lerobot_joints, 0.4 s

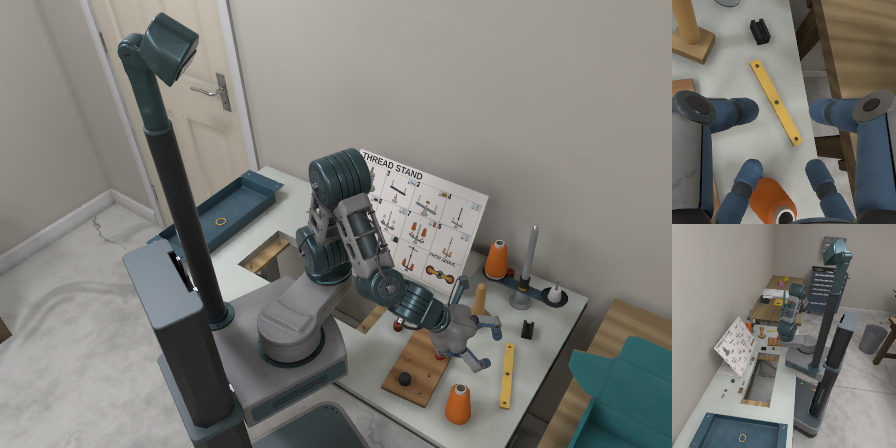R joints -26 119 14 133 -41 19 42, 403 -243 167, 61 -15 -78, -39 -91 -14, 69, tips 0 -44 158, 44 0 157, 0 44 157, -44 0 158. Torso joints 579. Base. Camera -211 -801 1206, 35 68 -65, 86 -51 -7
{"j1.pos": -25.6, "j2.pos": 119.1, "j3.pos": 14.2, "j4.pos": 133.2, "j5.pos": -41.2, "j6.pos": 19.0, "j7.pos": 41.5, "grip.pos": 43, "thumb_x.pos": 0.0, "thumb_y.pos": -44.2, "thumb_z.pos": 157.6, "index_x.pos": 44.0, "index_y.pos": 0.0, "index_z.pos": 157.1, "middle_x.pos": 0.0, "middle_y.pos": 44.1, "middle_z.pos": 157.4, "ring_x.pos": -44.1, "ring_y.pos": 0.0, "ring_z.pos": 157.8, "t1.pos": 578.8, "forward.pos": 0.0, "left.pos": 0.0, "turn_left.pos": 0.0}

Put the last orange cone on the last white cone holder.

{"j1.pos": -19.1, "j2.pos": 124.5, "j3.pos": 8.8, "j4.pos": 138.0, "j5.pos": -37.0, "j6.pos": 23.2, "j7.pos": 57.9, "grip.pos": 43, "thumb_x.pos": 0.0, "thumb_y.pos": -44.1, "thumb_z.pos": 157.7, "index_x.pos": 44.1, "index_y.pos": 0.0, "index_z.pos": 157.0, "middle_x.pos": 0.0, "middle_y.pos": 44.2, "middle_z.pos": 157.3, "ring_x.pos": -44.0, "ring_y.pos": 0.0, "ring_z.pos": 157.8, "t1.pos": 578.8, "forward.pos": 0.0, "left.pos": 0.0, "turn_left.pos": 0.0}
